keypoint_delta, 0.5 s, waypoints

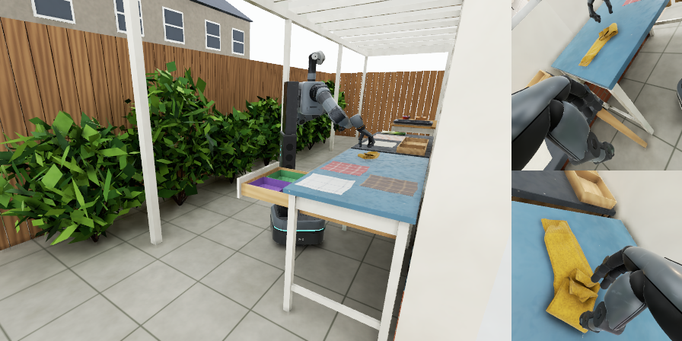R 847 399 2031, -4 100 0, 100 4 7, 48, tips 17 15 124, 26 79 125, 6 79 124, -16 79 120. L 791 354 2571, -2 100 -1, -47 0 88, 52, tips 17 -13 124, 27 -81 125, 6 -81 124, -16 -81 121. Base. Camera 1297, 0 29 96, 100 -1 0

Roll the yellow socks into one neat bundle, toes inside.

R461497498545512503552483503t500500500i500500500r501500500 L500499499502501497497501505t500500500i500501500m500500500r500500500 B500500500
